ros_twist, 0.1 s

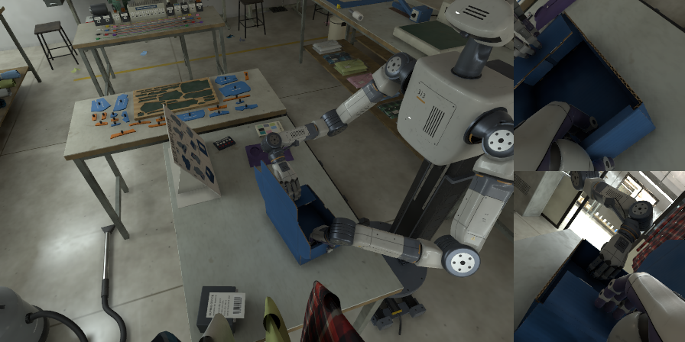R 529 -116 865, -4 32 -95, -12 94 32, 53, tips 15 15 124, 21 81 125, 4 84 125, -12 80 122, -27 82 109. L 492 126 801, -1 19 -98, -11 98 19, 3, tips 18 -37 124, 24 -55 124, 5 -55 123, -13 -54 121, -27 -55 109. Base. Camera 876 609 1799, -19 -68 -71, -95 30 -4

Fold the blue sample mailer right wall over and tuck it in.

right_twist: {linear: {x: 0.001, y: 0.002, z: -0.058}, angular: {x: -0.62, y: -0.10, z: 0.01}}
right_gripper: {position: 0.023}
right_thumb: {thumb_x: 0.011, thumb_y: 0.120, thumb_z: -0.040}
right_index: {index_x: 0.000, index_y: -0.063, index_z: -0.011}
right_middle: {middle_x: -0.008, middle_y: -0.040, middle_z: -0.008}
right_ring: {ring_x: 0.000, ring_y: 0.000, ring_z: 0.000}
right_little: {little_x: 0.000, little_y: 0.000, little_z: 0.000}
left_twist: {linear: {x: 0.000, y: 0.000, z: 0.000}, angular: {x: 0.00, y: 0.00, z: 0.00}}
left_gripper: {position: 0.000}
left_thumb: {thumb_x: 0.000, thumb_y: 0.000, thumb_z: 0.000}
left_index: {index_x: 0.000, index_y: 0.000, index_z: 0.000}
left_middle: {middle_x: 0.000, middle_y: 0.000, middle_z: 0.000}
left_ring: {ring_x: 0.000, ring_y: 0.000, ring_z: 0.000}
left_little: {little_x: 0.000, little_y: 0.000, little_z: 0.000}
cmd_vel: {linear: {x: 0.000, y: 0.000}, angular: {z: 0.00}}
